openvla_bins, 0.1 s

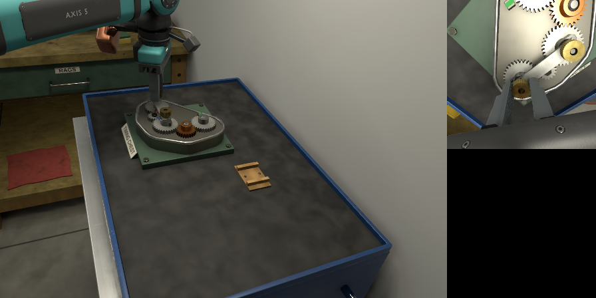R -155 -131 847, -8 80 60, -9 59 -80, 24. Camera 1467, 8 -80 -60

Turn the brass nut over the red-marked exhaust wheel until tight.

128 128 128 124 161 153 0
